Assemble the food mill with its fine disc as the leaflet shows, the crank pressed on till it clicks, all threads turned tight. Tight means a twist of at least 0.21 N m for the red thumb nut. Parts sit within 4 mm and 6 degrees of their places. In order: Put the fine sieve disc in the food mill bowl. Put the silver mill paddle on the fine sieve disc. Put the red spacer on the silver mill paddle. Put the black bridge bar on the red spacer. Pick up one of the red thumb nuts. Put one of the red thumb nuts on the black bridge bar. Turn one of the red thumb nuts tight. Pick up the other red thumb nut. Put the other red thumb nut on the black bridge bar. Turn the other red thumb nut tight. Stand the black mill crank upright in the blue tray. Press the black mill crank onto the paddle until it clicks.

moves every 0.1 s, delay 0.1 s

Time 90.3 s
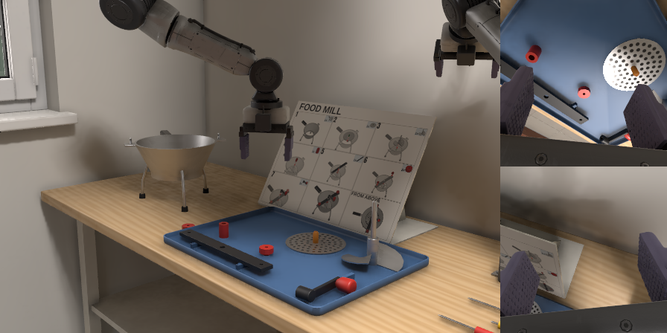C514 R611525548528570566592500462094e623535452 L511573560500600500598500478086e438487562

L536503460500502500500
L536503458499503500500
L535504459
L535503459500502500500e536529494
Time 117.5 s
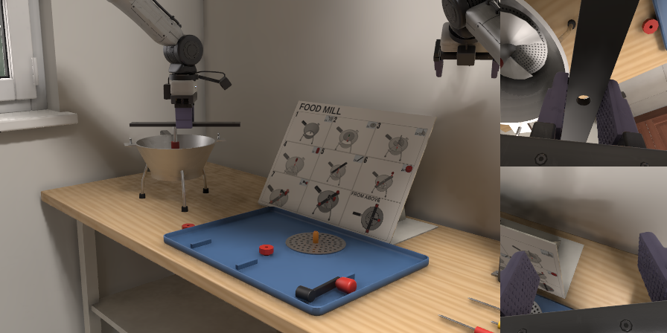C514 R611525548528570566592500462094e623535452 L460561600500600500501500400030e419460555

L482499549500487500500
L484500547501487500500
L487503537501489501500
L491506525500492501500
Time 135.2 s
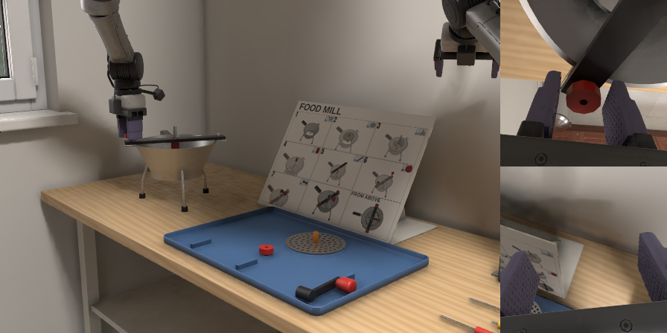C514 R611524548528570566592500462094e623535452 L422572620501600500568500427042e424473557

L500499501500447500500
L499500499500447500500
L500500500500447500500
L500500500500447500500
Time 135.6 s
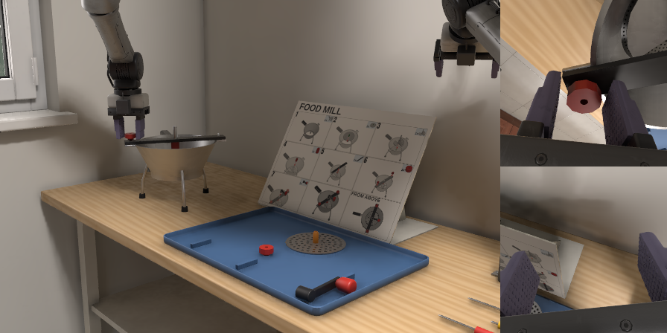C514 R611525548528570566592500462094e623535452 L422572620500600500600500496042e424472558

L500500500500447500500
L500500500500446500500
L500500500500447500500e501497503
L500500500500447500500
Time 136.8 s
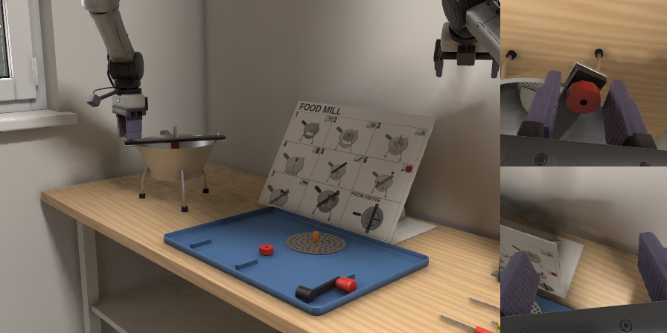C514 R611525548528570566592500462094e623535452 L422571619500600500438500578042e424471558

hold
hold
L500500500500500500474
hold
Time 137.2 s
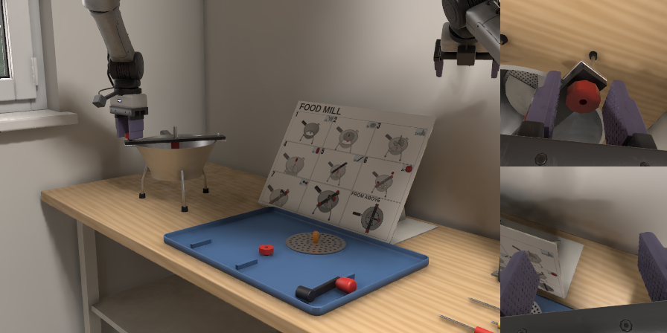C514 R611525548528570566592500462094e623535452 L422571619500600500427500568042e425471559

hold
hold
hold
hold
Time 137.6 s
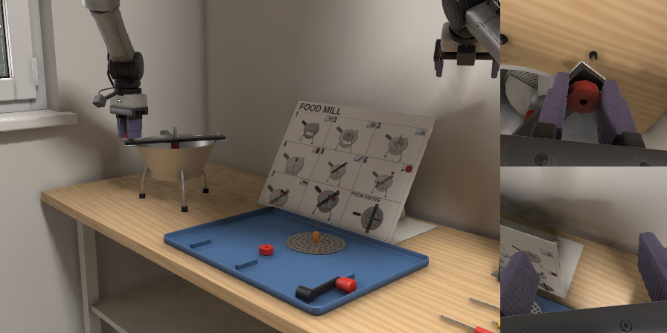C514 R611525548528570566592500462094e623535452 L422571619500600500426500568029e425471559

L500500500500504500500
L500500500500522500500
L500500500500541500500
L500500500500551500500
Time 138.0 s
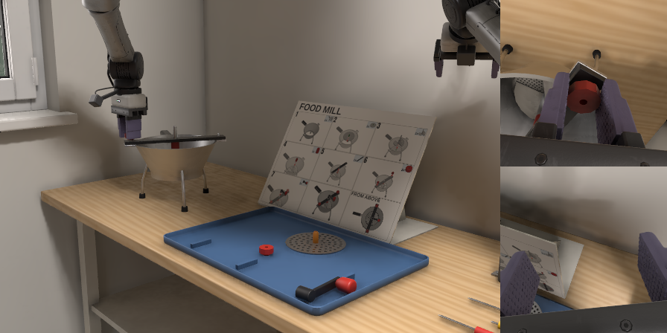C514 R611525548528570566592500462094e623535452 L422571619500600500443500582029e425471558

L500500500500553500500
L500500500500553500500
L500500500500553500500e500499500
L500500499500553500500
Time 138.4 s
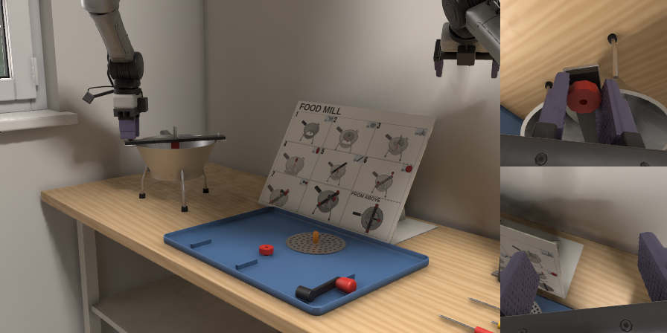C514 R611524548528570566592500462094e623535452 L422571620500600500516500599029e424472558

L500500499500553500500
L500500499500553500500
L500500499500553500500
L500500499500553500500
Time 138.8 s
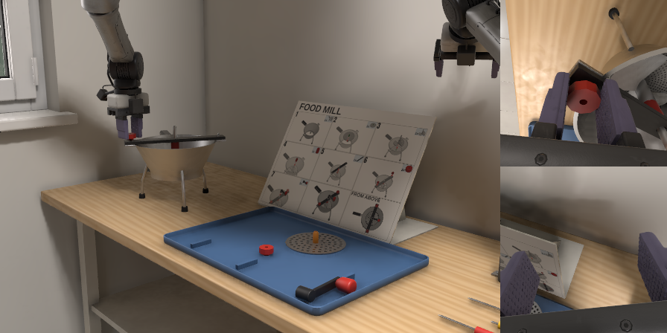C514 R611524548528570566592500462094e623535452 L422572620500600500581500559029e424472558

L500500499500553500500e500499501
L500500499500553500500
L500500499500552500500
L500500499500552500500
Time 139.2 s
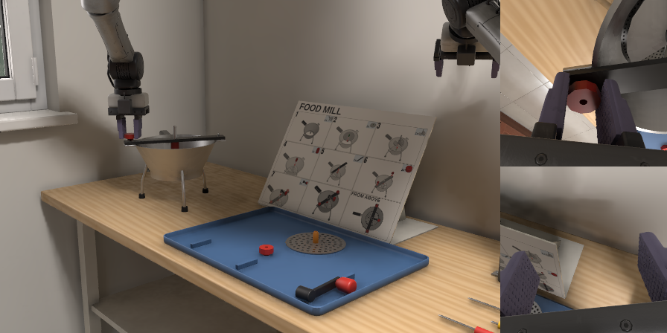C514 R611524548528570566592500462094e623535452 L422572620500600500599500486029e424472557

L499500499500553500500
L499500499499553500500
L499500500499553500500e502500503
L499500500500553500500
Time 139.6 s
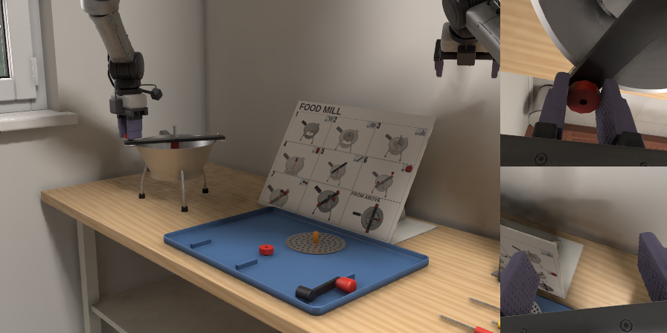C514 R611524548528570566592500462094e623535452 L422572619500600500561500421029e424473557

L499500500500553500500
L498501500500553500500
L498501500500553500500
L499501500500553500500
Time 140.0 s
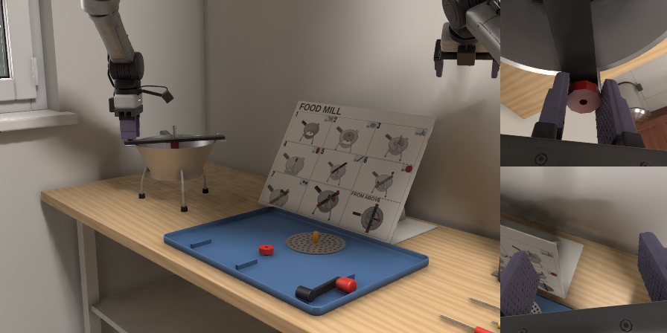C514 R611525548528570566592500462094e623535452 L422572619500600500487500401028e424473557

L499501500500553500500
L499501501500553500500e501499501
L499501501500551500500
L499501501500542500500
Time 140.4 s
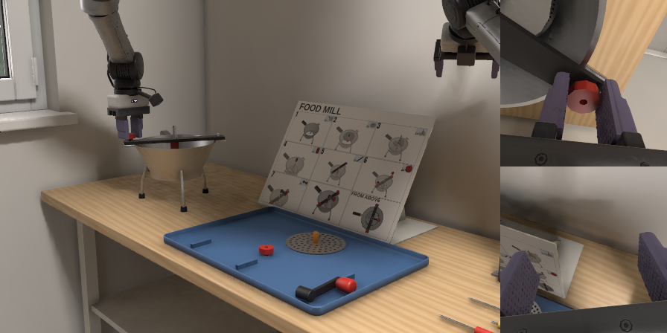C514 R611525548528570566592500462094e623535452 L422572619500600500422500438028e424473557

L500501500500531500514
L500501500500517500500
hold
hold
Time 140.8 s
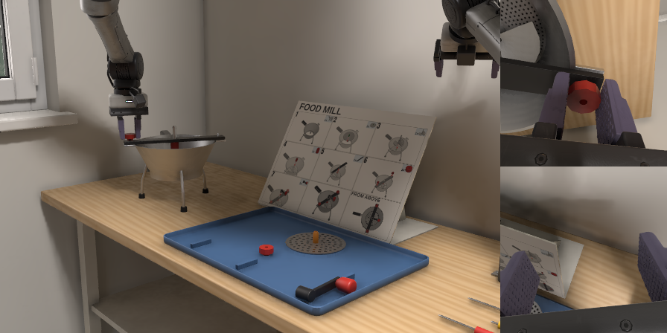C514 R611525548528570566592500462094e623535452 L422572619500600499404500472028e424473557

hold
hold
hold
hold
L500500501501479500500
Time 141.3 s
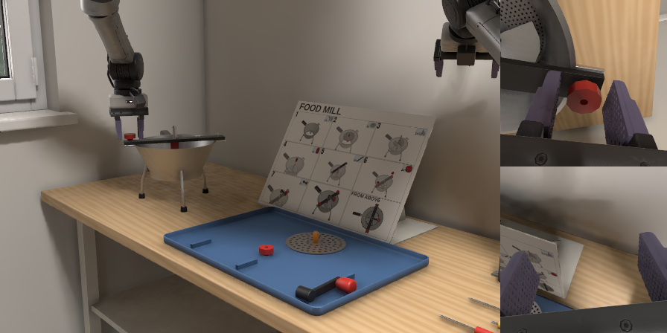C514 R611524548528570566592500462094e623535452 L422572619500600499404500472042e424474557

L500500501500458501500
L500500500500448500500
L500500500500448500500e501497502
L499500499500448500500
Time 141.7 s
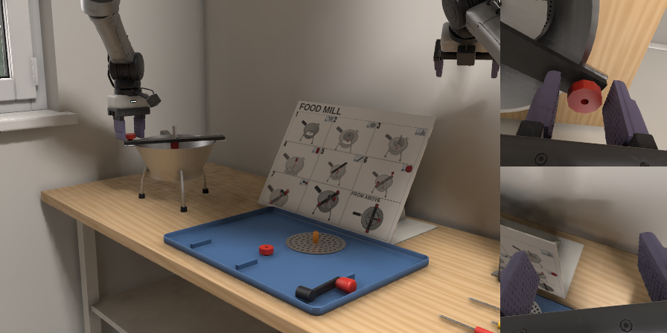C514 R611524548528570566592500462094e623535452 L422572620500600500429500430042e424474557

L500499501500448500500
L500500500500448500500
L500500500500448500500
L500500499500448500500
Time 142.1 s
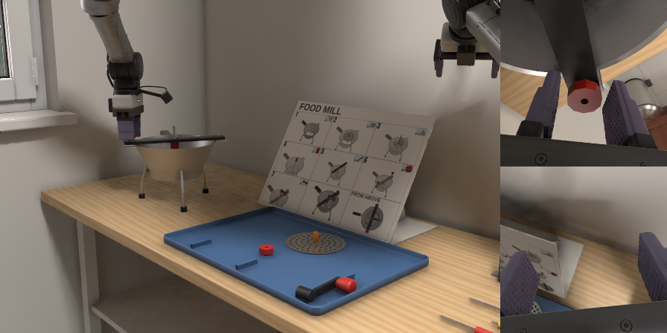C514 R611525548528570566592500462094e623535452 L422572620500600500497500400042e424473557

L500500499500448500500
L500500500500448500500e500498501
L501500501500448500500
L500500501500448500500
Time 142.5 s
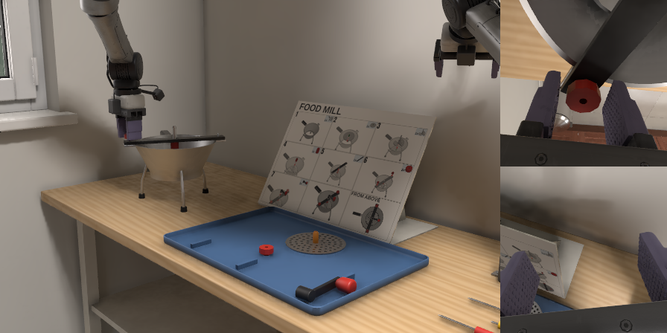C514 R611525548528570566592500462094e623535452 L422572619500600500567500426042e424473557

L500500500500448500500
L500500500500448500500e501497502
L500500500500448500500
L500500500500448499500
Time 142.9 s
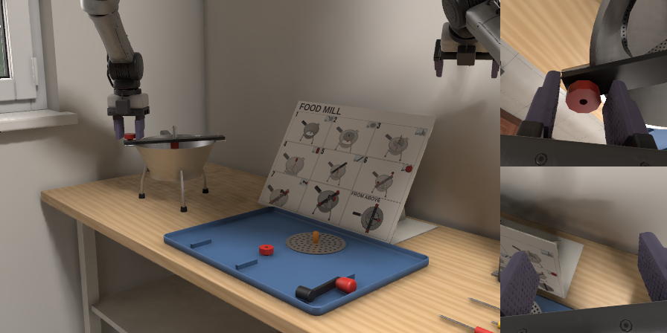C514 R611524548528570566592500462094e623535452 L422572619500600500600500493042e424472557

L500500499500448499500
L500500500500448500500
L500500500500448500500
L501500500500448500500e501498503
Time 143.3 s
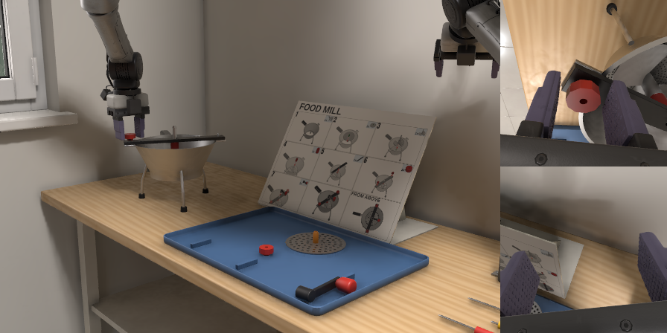C514 R611525548528570566592500462094e623535452 L422572620500600501577499564042e424472557

L500500500500450500500
L500500501500459500500
L500500499500470500500
L500500500500484500500
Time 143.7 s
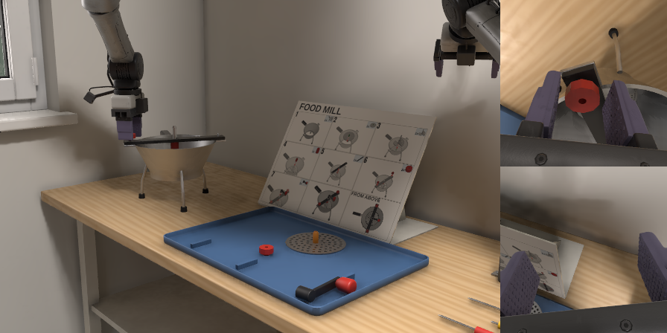C514 R611525548528570566592500462094e623535452 L422572620500600501517499599042e425472558

hold
L500500500500499500500
L500500500500500500474
hold
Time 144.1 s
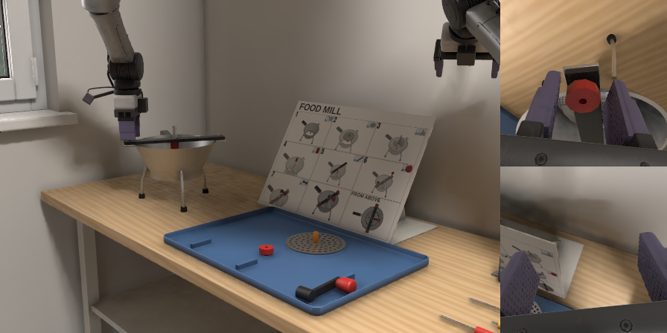C514 R611525548528570566592500462094e623535452 L422572619500600501502499600042e425472558

hold
hold
hold
hold
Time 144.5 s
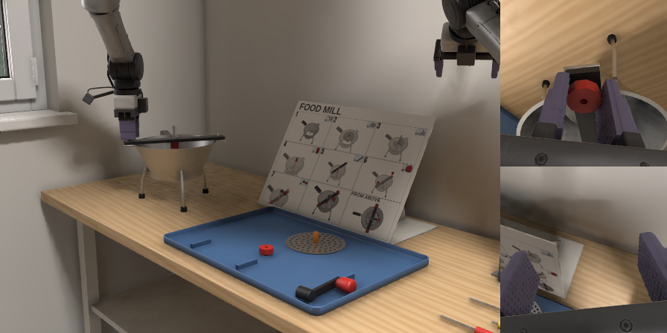C514 R611525548528570566592500462094e623535452 L422572619500600500503500600028e425472558

L500500500500503500500
L500500500500521500500
L500500500500541500500
L500500500500550500500
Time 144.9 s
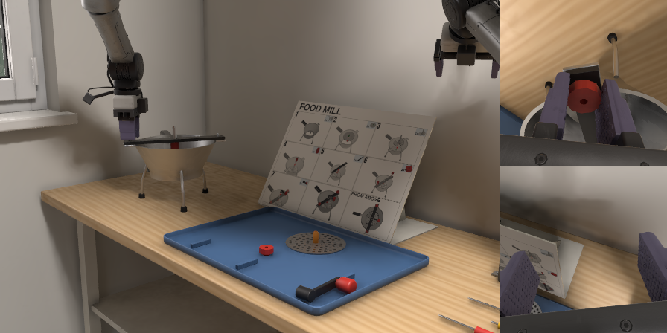C514 R611525548528570566592500462094e623535452 L422572619500600501515499599028e424472558

L500500501500552500500
L500500501500552500500e501499502
L500500501500552500500
L500500501500552500500
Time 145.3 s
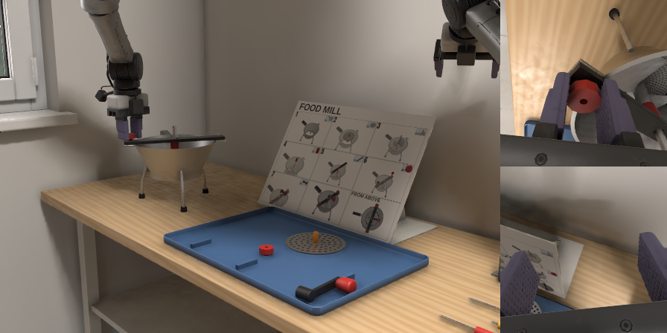C514 R611525548528570566592500462094e623535452 L422572619501600500578499562028e424472558

L501500500500552500500
L501500500500552500500
L501500500500552500500
L501500500500552500500
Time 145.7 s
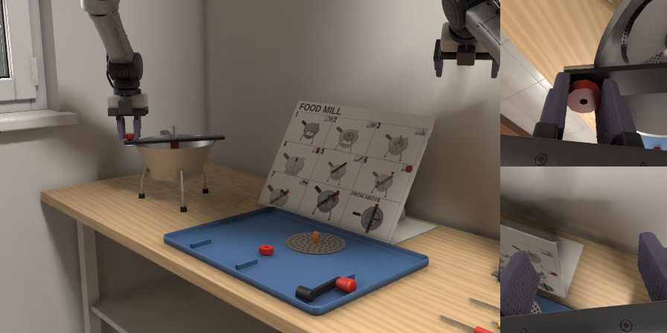C514 R611524548528570566592500462094e623535452 L422572619500600500600500491028e424473557

L501500500500552500500e501499502
L501500500500552500500
L501500500500552500500
L501500500500552500500
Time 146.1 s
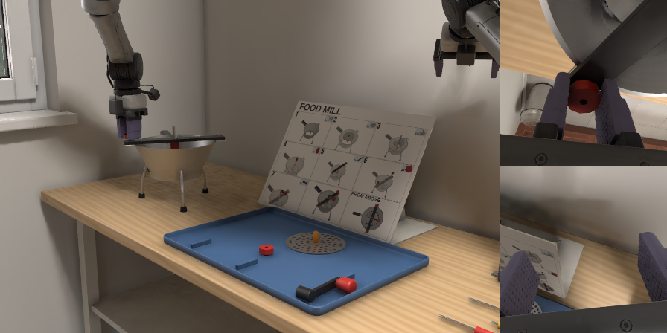C514 R611524548528570566592500462094e623535452 L422572619500600500566500425027e425473557

L501500500500551500500
L501500500500552500500
L500500500500552500500
L501500500500552500500e500498501
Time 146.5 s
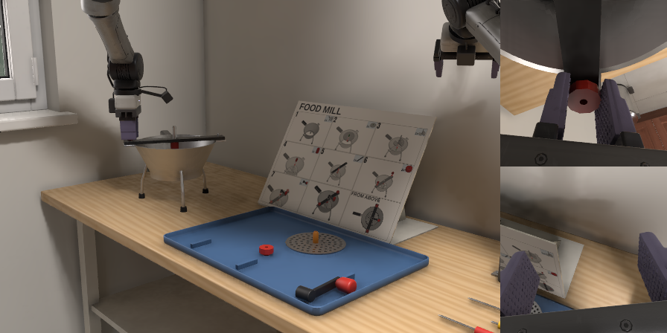C514 R611525548528570566592500462094e623535452 L422572619500600499496499400027e424474557

L501500500500552500500
L501500500500552500500
L500500500500550500500
L500500500500542500500
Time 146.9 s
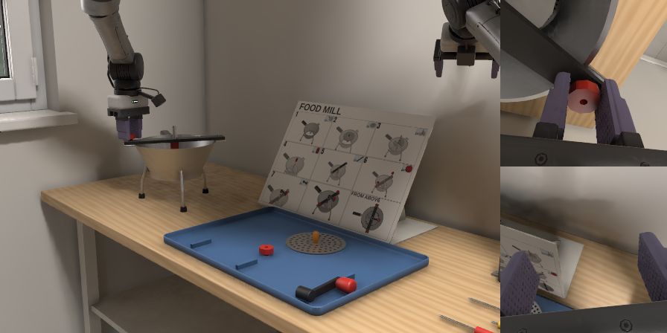C514 R611525548528570566592500462094e623535452 L422572619499600500428499430027e424473557

L501500500500530500515
L501500500500516500500
L501500500500506500500
hold
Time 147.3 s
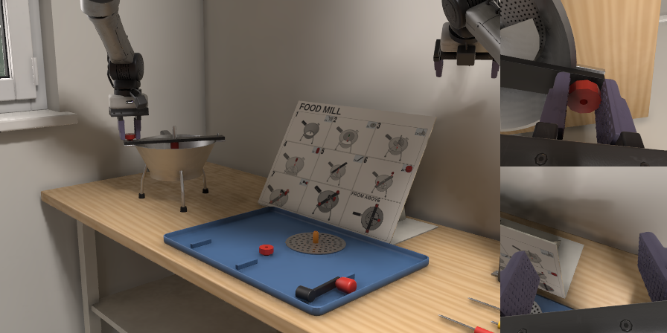C514 R611525548528570566592500462094e623535452 L422572620500600500405500470031e424474556

hold
hold
hold
hold
L499500500500479500500
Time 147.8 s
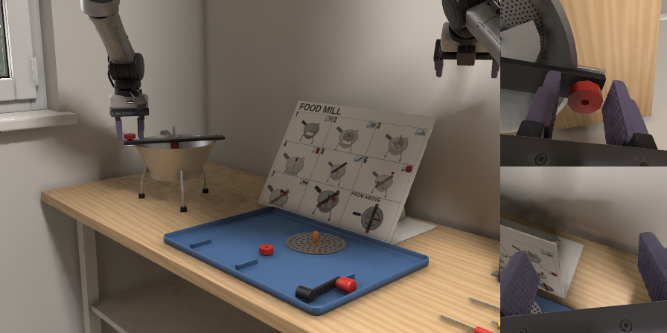C514 R611525548528570566592500462094e623535452 L422572620500600500404500471042e424474556

L499500500500457500500e501498502
L500500500500448500500
L500500500500448500500
L500500500500448500500
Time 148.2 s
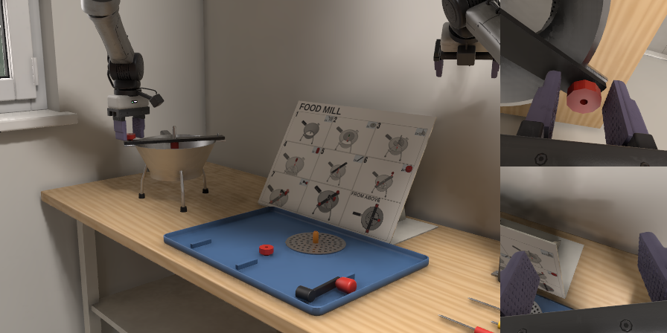C514 R611524548528570566592500462094e623535452 L422572620500600500437500423042e424473557

L500500500500448500500
L500500500500448500500
L500500500500448500500e500498501
L500500500500448500500
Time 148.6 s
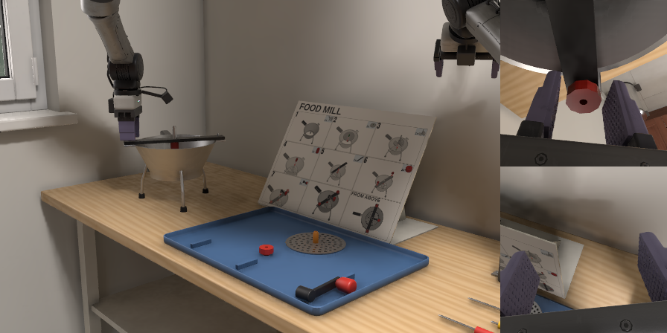C514 R611525548528570566592500462094e623535452 L422572619500600500508500400042e424474557

L500499500500448500500
L500500499500448500500
L500500500500448500500e501497502
L500500500500448500500
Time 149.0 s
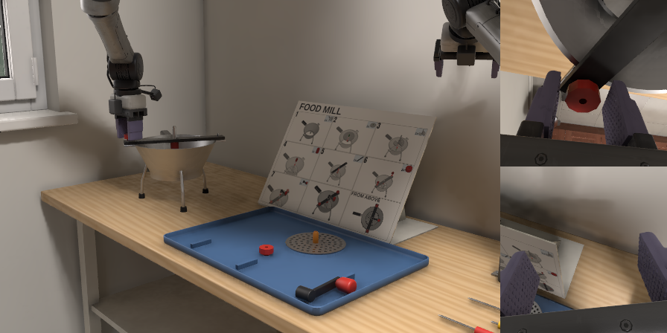C514 R611524548528570566592500462094e623535452 L422572619500600500575500434042e424473557

L500500501500448500500
L500501500500449500500
L500500500500448500500
L500499500500448500500
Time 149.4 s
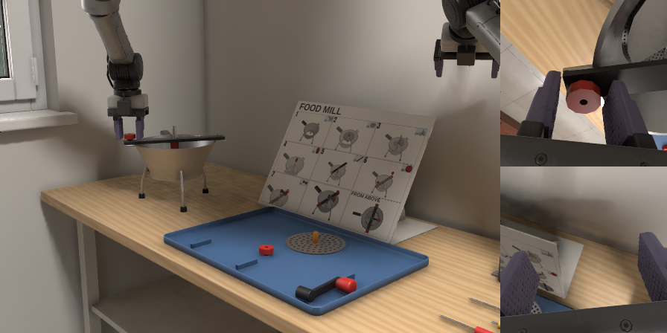C514 R611525548528570566592500462094e623535452 L422572619500600500600500504042e425473558

L499499500500448500500e500497502
L500500500501449500500
L500500501501448500500
L500500500500448500500
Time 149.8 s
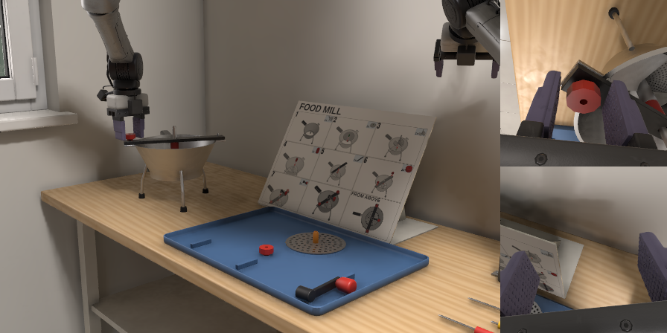C514 R611525548528570566592500462094e623535452 L422572620500600501569500572042e424472558

L500500500500450500500
L500500500500459500500
L500500500500470500500
L500500500500483500500
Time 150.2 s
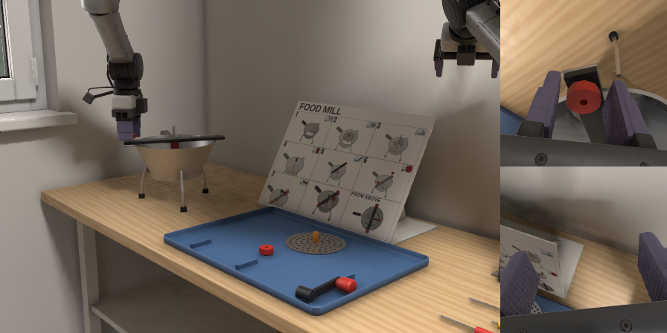C514 R611525548528570566592500462094e623535452 L422572620500600500511500599042e424472558

hold
hold
L500500500500501500474
hold
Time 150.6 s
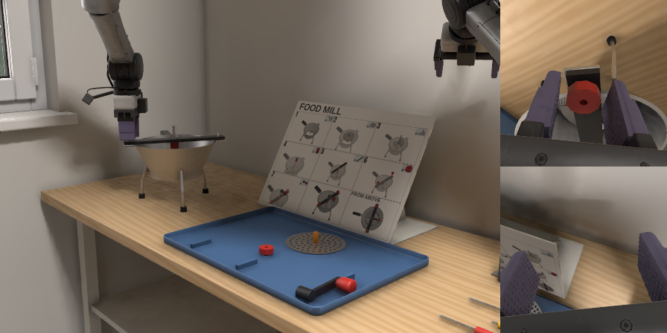C514 R611524548528570566592500462094e623535452 L422572620499600500501500600042e424472558

hold
hold
hold
hold
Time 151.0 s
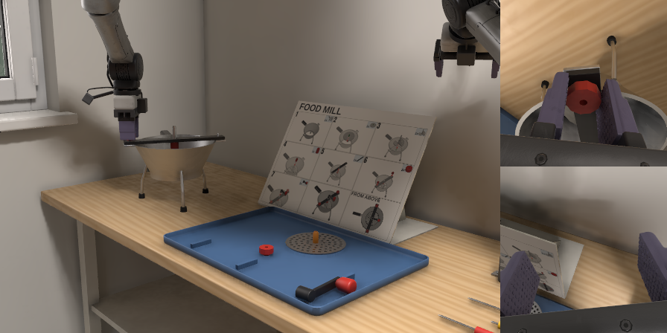C514 R611525548528570566592500462094e623535452 L422572620499600500502500600029e424472558

L500500500500503500500e501497502
L500500500500521500500e501498502
L500500500500540500500
L500500500500550500500
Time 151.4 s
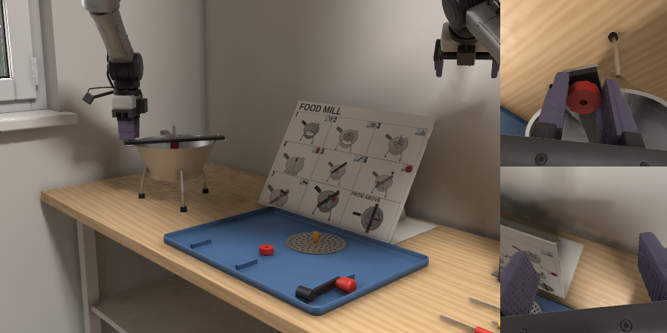C514 R611524548528570566592500462094e623535452 L422572620500600501522500598029e425472558

L500500500500552500500
L500500500500552500500
L500500499500552500500
L500500499500552500500e500499501
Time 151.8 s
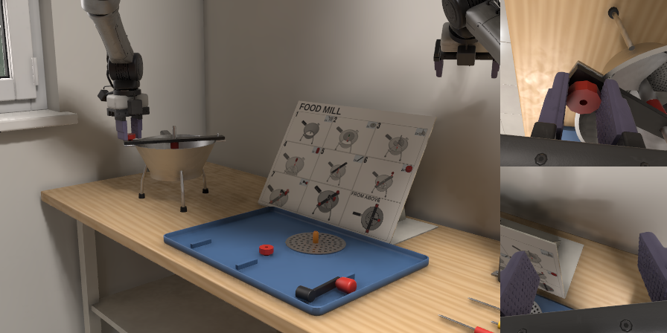C514 R611525548528570566592500462094e623535452 L422572620500600501583500556029e425472558

L500500499500552500500
L500500499499552500500
L500500499499553500500
L499500499500552500500
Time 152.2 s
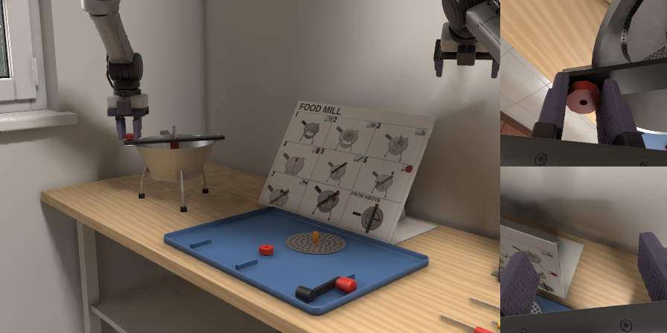C514 R611524548528570566592500462094e623535452 L422572620500600500598500482029e425473558

L499500499500552500500
L499500499500552500500
L499500500500552500500e501498503
L499500500500552500500
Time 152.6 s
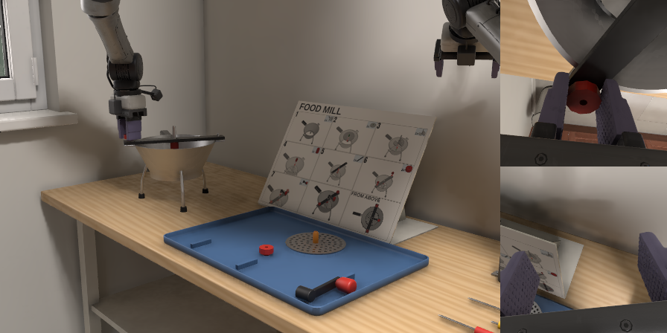C514 R611524548528570566592500462094e623535452 L422572619501600500559500419029e424473557

L499500500500552500500
L499500500500552500500
L499500500500552500500
L499500500500552500500
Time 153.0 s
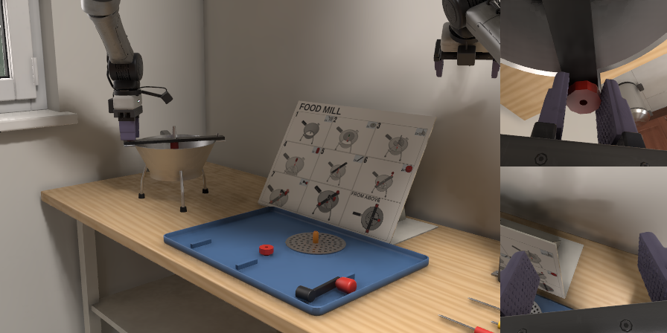C514 R611524548528570566592500462094e623535452 L422572619500600500486500401029e425473557

L499501500500552500500
L499501500500553500500
L499501500500550500500
L499501501500541500500e501499501
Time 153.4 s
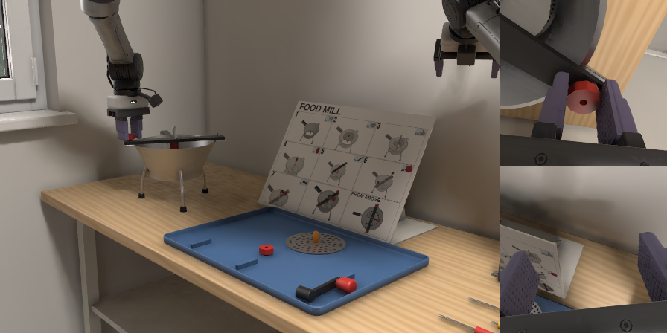C514 R611524548528570566592500462094e623535452 L422572619500600499422500438029e424474557

L499500501500531500513
L499500501500517500500
hold
hold
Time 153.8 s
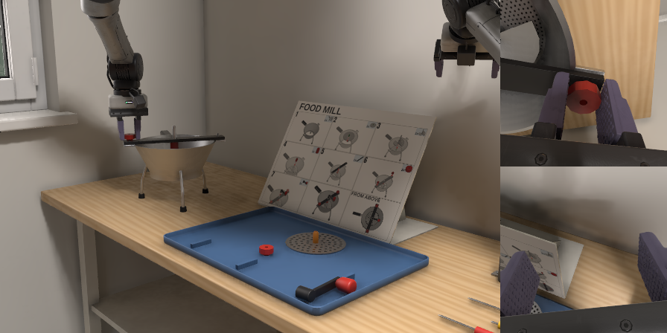C514 R611525548528570566592500462094e623535452 L422572619500600499404500471032e424474557

hold
hold
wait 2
L501500500500479500500
L500500500500458500500
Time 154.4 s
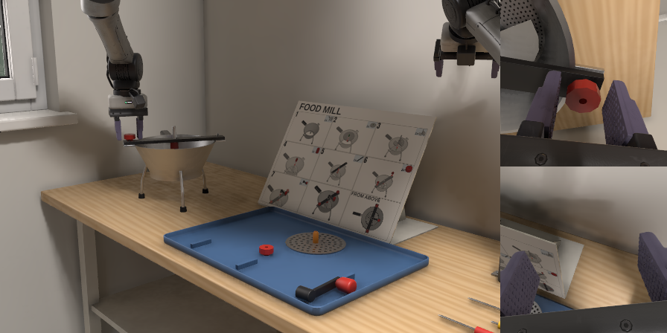C514 R611524548528570566592500462094e623535452 L422572620500600499404500471042e424474557

L500501499500448500500
L500500499500448501500
L500500500500448501500e501497502
L500500501500448500500
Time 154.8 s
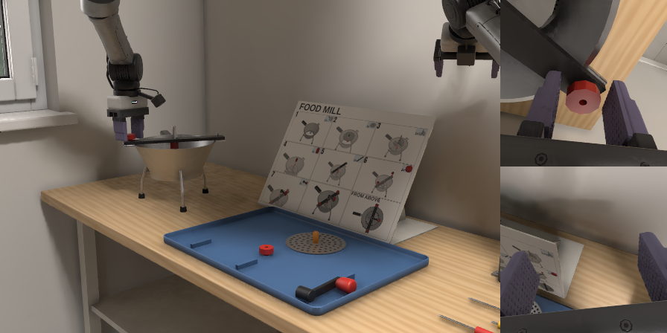C514 R611525548528570566592500462094e623535452 L422572619500600499444499417042e424474557

L500500500500448500500
L500500499500448500500
L500500500500448500500
L500500500500448500500
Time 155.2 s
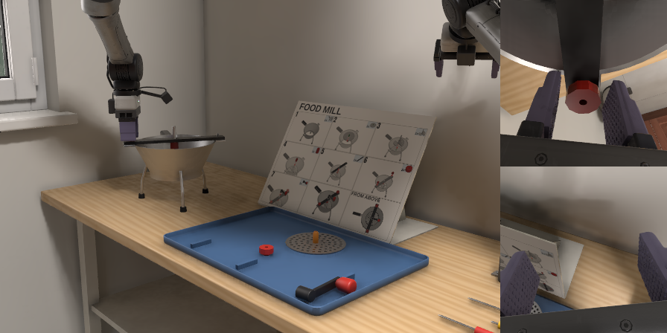C514 R611525548528570566592500462094e623535452 L422572619500600499517499401042e425474557

L501500500500448500500e500498501
L500500500500448500500
L500500500500448500500
L500500500500448500500
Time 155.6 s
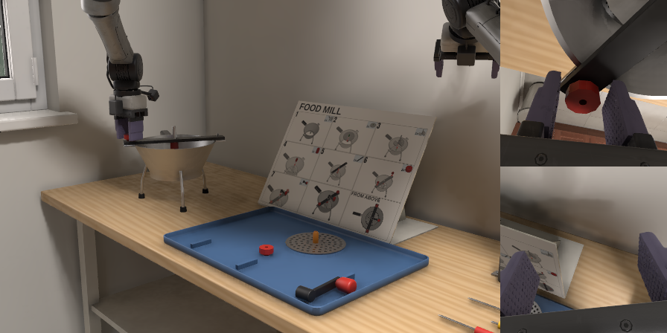C514 R611525548528570566592500462094e623535452 L422572619500600500580500440042e425473557

L500500500500448500500e501497503
L500500500500448500500
L500499500500448500500
L500500500500448500500
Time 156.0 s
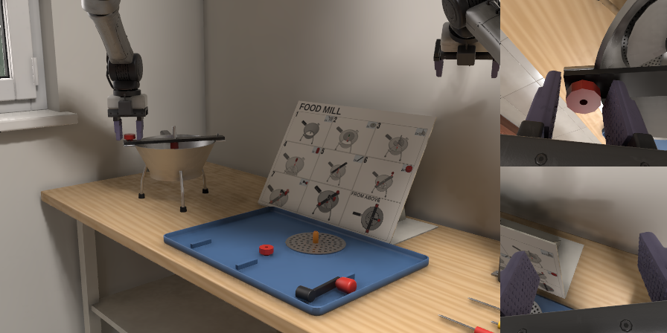C514 R611524548528570566592500462094e623535452 L422572619500600500599500513042e425472558

L500500500500448500500
L500500500500448500500
L500500500500448500500
L500500500500450500500e501497502
